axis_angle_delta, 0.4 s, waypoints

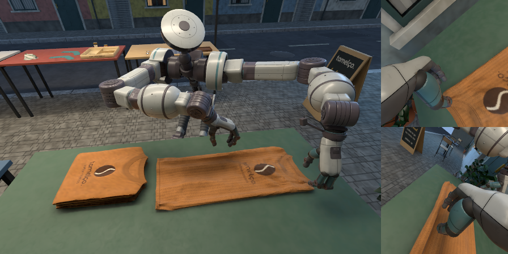R 575 310 116, 0 0 -100, -42 91 0, 50, tips 22 23 153, 30 94 154, 6 93 155. L 659 669 115, -30 -10 -95, -90 -30 31, 51, tips 21 -22 153, 30 -94 155, 6 -94 155. Base. Camera 1234 371 690, -76 -25 -60, -30 95 -2

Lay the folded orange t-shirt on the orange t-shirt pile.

right position: 0.0 0.0 -1.5; gripper: 5.1; thumb: 0.0 -0.1 0.0; index: 0.0 0.0 0.0; middle: 0.0 0.0 0.0
left position: 3.4 -8.9 0.6; rotation: 0.01 -0.26 -0.97 28.6; gripper: 5.2; thumb: 0.0 0.1 0.0; index: 0.0 0.0 0.0; middle: 0.0 0.0 0.0
